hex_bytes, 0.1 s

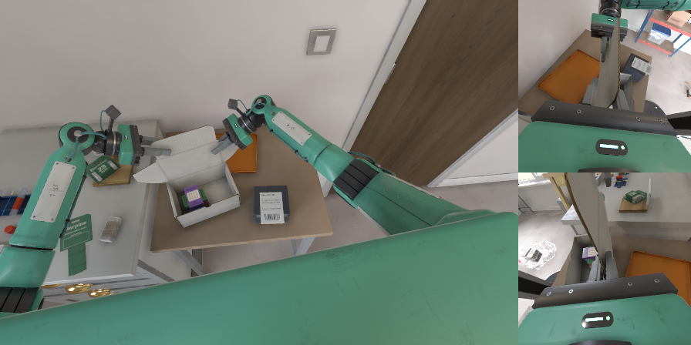R -145 643 499, -80 46 -39, -43 2 90, 6. L -275 572 450, 79 53 31, 37 -2 -93, 26. Base. Head -11 57. Camera 837, 0 84 54, 100 0 0

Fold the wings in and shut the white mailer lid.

800800800800800800FFF7FD7F67CA800800800C33800800800800800
